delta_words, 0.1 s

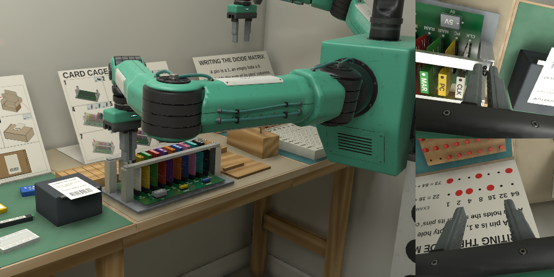R 129 202 1941, 1 100 0, -74 1 -68, 50. L -180 418 1206, 0 100 0, -74 0 -67, 8. Base. Camera 549, 1 29 96, 100 -3 0

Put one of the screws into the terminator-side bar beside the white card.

R right 0 L left 2 down 4 away 1 close 8 B500500500
